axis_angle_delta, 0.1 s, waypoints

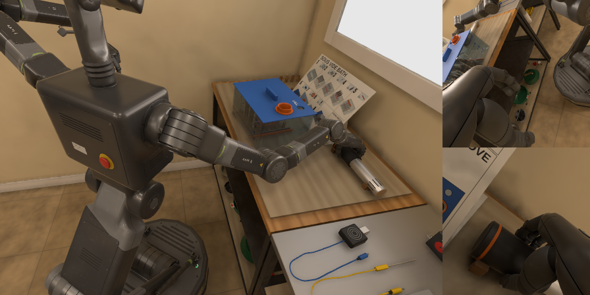R 595 -651 39, 16 -20 -97, 63 -74 26, 49, tips 16 13 125, 21 76 125, 4 77 126, -13 78 121, -28 77 109. L 299 355 268, 0 0 -100, 9 100 0, 68, tips 15 -5 124, 24 -88 125, 6 -89 126, -10 -40 66, -22 -39 60. Base. Camera -343 -504 719, 68 33 -66, 47 -88 4

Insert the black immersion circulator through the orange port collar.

right position: -0.4 -0.4 3.1; rotation: 0.62 -0.79 -0.03 8.5; gripper: 3.5; thumb: 0.3 4.3 -1.3; index: -0.1 -2.5 -0.6; middle: 0.0 -1.4 -0.3; ring: 0.0 -0.6 -0.1; little: 0.0 -0.2 0.0
left position: 0.1 0.0 0.0; rotation: 0.65 0.76 -0.02 0.2; gripper: 6.8; thumb: -0.1 0.0 0.0; index: 0.0 0.0 0.0; middle: 0.0 -0.1 0.0; ring: 0.0 0.0 0.0; little: 0.0 0.0 0.0
base: 0.0 0.0 0.0
